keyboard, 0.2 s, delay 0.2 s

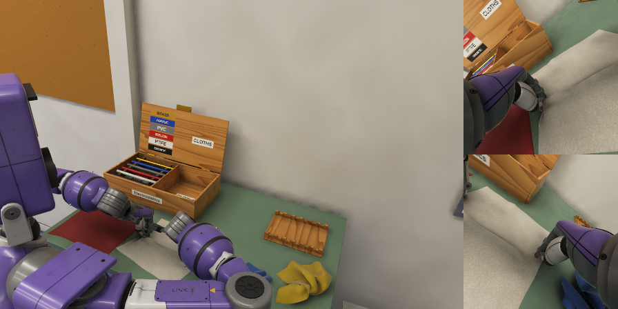R -66 767 771, 0 100 0, 44 0 90, 0, tips 12 50 120, 20 46 124, 3 51 124, -13 47 122. L -252 772 863, 0 100 0, -44 0 -90, 0, tips 16 -47 121, 22 -57 125, 4 -54 123, -13 -52 121. Base. Camera 787, 3 46 89, 100 -6 0

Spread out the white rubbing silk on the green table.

R> r1 thumb -2 -7 3 index 1 6 2 middle 0 2 1 ring 0 4 0
